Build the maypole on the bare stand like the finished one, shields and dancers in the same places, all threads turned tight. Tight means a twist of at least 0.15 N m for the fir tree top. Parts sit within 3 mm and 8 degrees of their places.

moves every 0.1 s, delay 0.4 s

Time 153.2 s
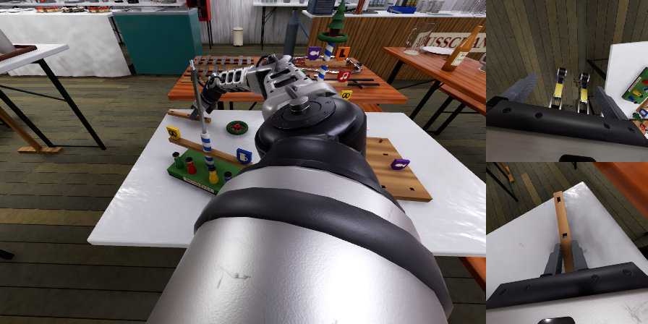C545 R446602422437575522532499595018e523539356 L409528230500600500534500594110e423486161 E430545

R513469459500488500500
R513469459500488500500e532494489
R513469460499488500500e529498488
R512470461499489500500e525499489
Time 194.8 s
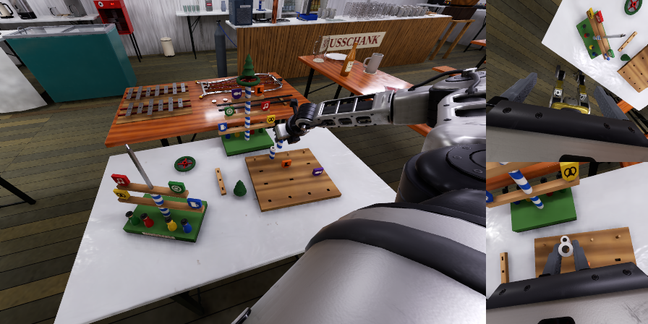C545 R534612392480582554594500535022e594536320 L424528279500600500579500562110e399486213 E462545

R461475473500487501500
R460476473500487501500e493497508
R460475473500487500500e488496511
R460475473500487500500e486497512
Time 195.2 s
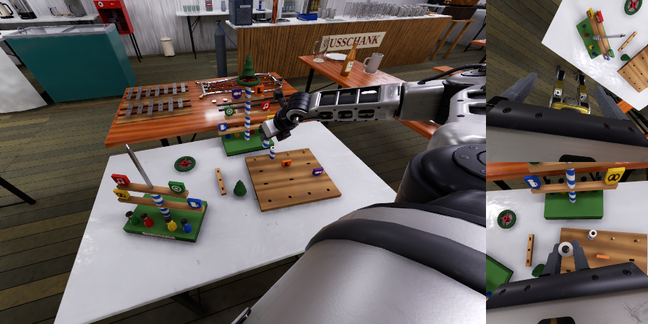C545 R517600380469582548584500554022e594535320 L424528279500600500579500561110e399486213 E462545

R460477473500487500500e482498514
R460477473500487500500
R460476473500488500500
R461476473500488500500
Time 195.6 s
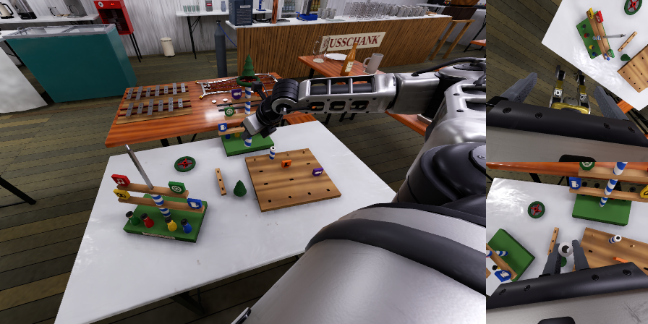C545 R499589368460582542572500569022e589534324 L424528279500600500579500561110e399486213 E462545

R461476472499487500500
R460476472499488501500
R460477473500488500500e467489514 Le500500501
R461476473500487500500
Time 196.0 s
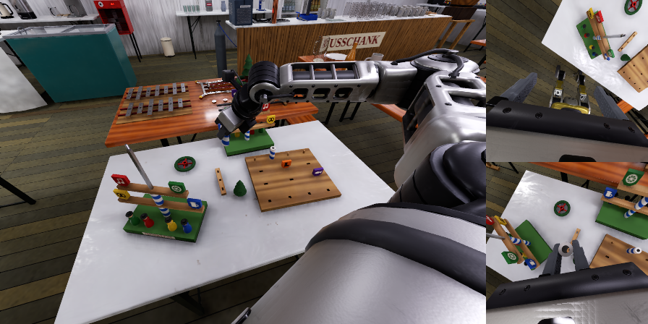C545 R482579356453582533557499582022e579533331 L424528279500600500579500562110e399486213 E462545

R461476472500488500500
R462477472500488501500
R463478474500488500500
R467479477500490500500
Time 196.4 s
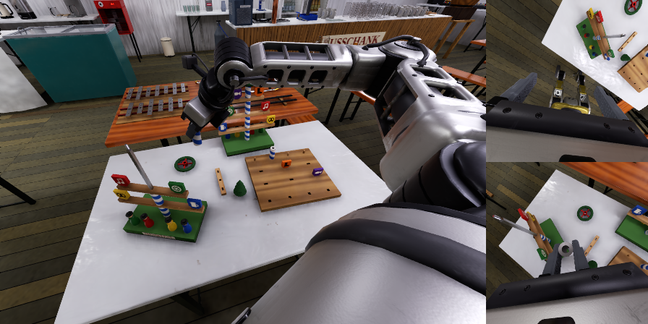C545 R464568343448582523540500592022e565529337 L424528279500600500579500561110e399486213 E462545

R473483480500492500500
R481488486500494501500e482492500
R488492491500495501500e488493499
R493496495
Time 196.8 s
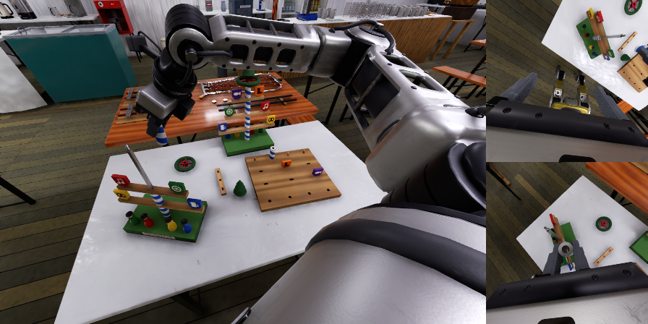C545 R448558332445582514524500597022e548525339 L424528279500600500579500561110e399486213 E462545

R496498497
R499499500500500500500
hold
hold
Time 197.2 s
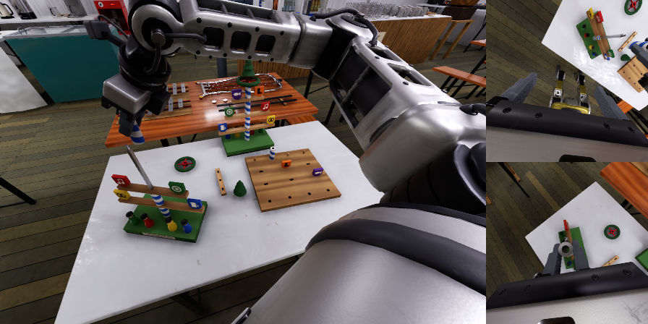C545 R442554327443582510517500599022e542522339 L424528279500600500579500562110e399486213 E462545

R500500500
hold
hold
R493501501
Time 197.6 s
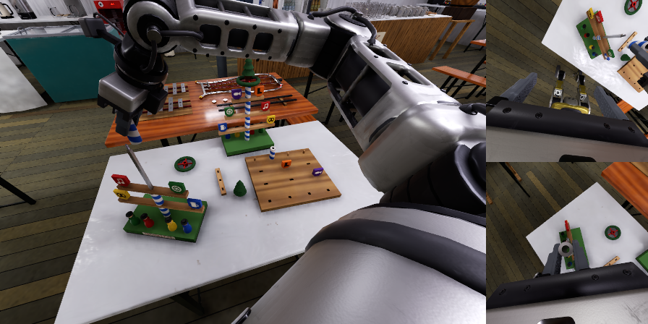C545 R441554327443582510517500599022e541522339 L424528279500600500579500561110e399486213 E462545

R486502501
R482503501500500499500
R483504502
R490508502
R497513501
R500518500
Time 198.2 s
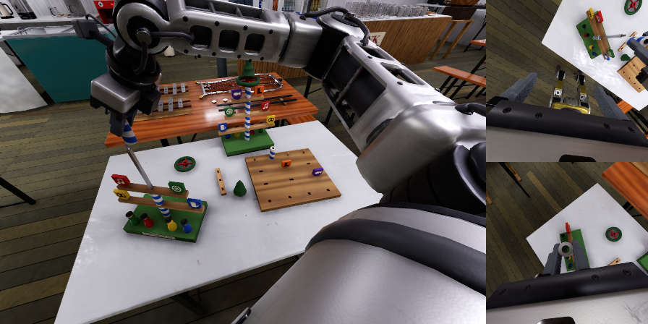C545 R436555327444582509517500599022e536522339 L424528279500600500579500561110e399486213 E462545

R500523500
R500534500
R500543500
R500548500
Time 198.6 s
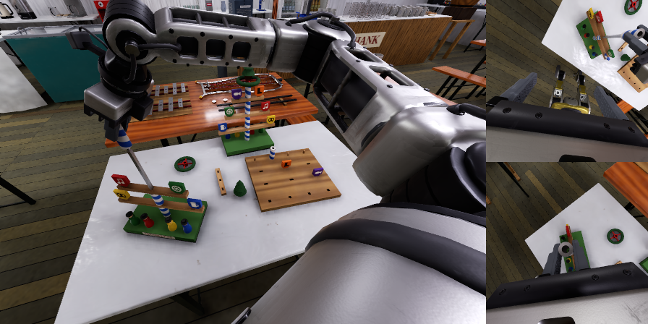C545 R434561328444582510517500599022e534524339 L424528279500600500579500561110e399486213 E462545

R500548500e502520500
R500544500
R500537500
R500527500
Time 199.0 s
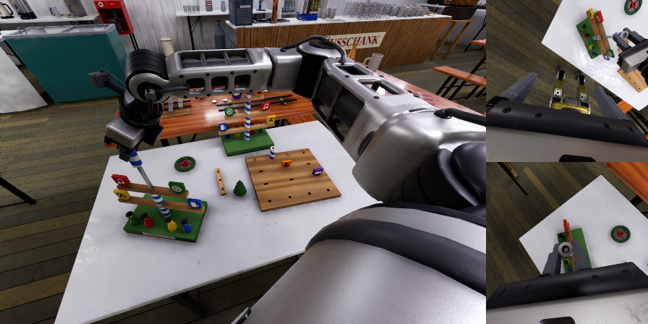C545 R433578328444582510517500599022e534533339 L424528279500600500579500561110e399486213 E462545

R500517500
R500510499
R500506499
hold
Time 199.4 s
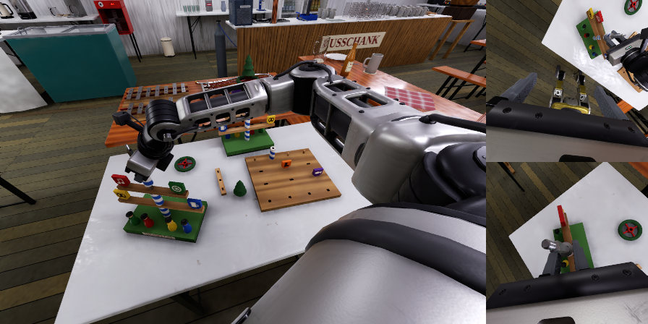C545 R433595328444582510517500599022e534541339 L424528279500600500579500561110e399486213 E462545

hold
R500501500499500500510
hold
hold
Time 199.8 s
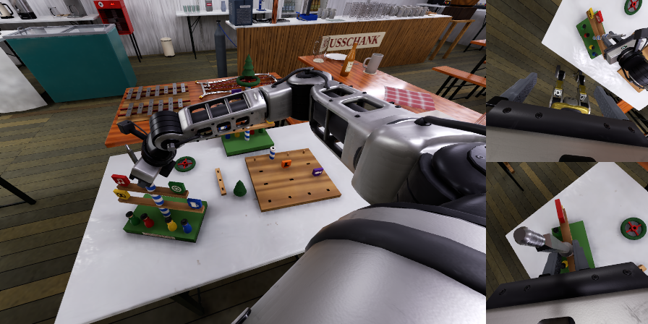C545 R433598328444582510517500599022e534542338 L424528279500600500579500562110e399486213 E462545

hold
R504495500
R509489499
R515482500500501500500
